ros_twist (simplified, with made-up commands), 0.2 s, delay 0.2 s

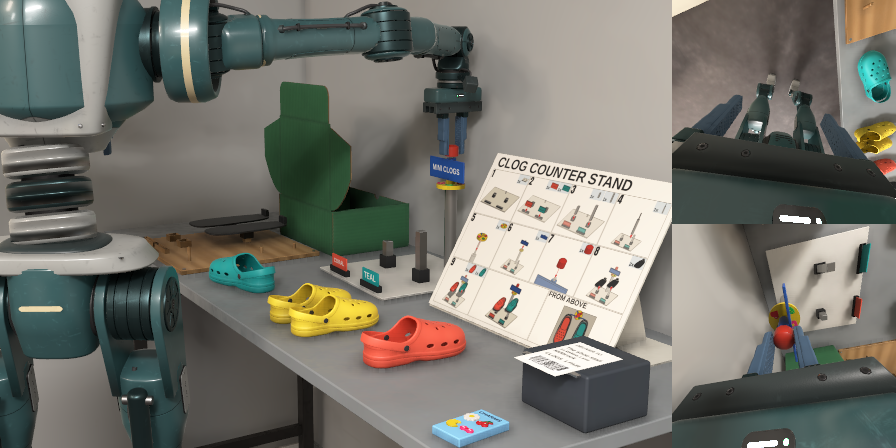R 428 -661 1052, 0 0 -100, -50 86 0, 27. L 271 50 1077, 0 0 -100, 0 -100 0, 110. Base. Camera -1431 -455 1294, 98 1 -21, 1 -100 -1

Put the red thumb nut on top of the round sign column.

right_twist: {linear: {x: 0.005, y: 0.000, z: 0.000}, angular: {x: 0.00, y: 0.00, z: 1.17}}
right_gripper: {position: 0.042}
left_twist: {linear: {x: 0.000, y: 0.000, z: 0.000}, angular: {x: 0.00, y: 0.00, z: 0.00}}
left_gripper: {position: 0.110}
cmd_vel: {linear: {x: 0.000, y: 0.000}, angular: {z: 0.00}}
